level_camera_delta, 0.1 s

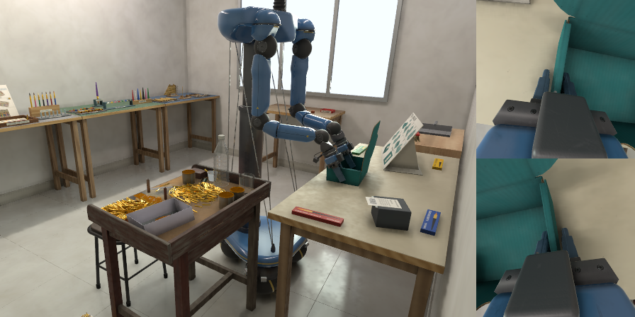R 517 568 1499, 48 83 -28, -51 0 -86, 26. L 634 568 1703, 48 83 -28, -50 0 -87, 26. Base. Camera 596, 1 30 95, 100 -2 0

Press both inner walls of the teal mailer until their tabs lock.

R501496500499500498500 L502497499499500498500
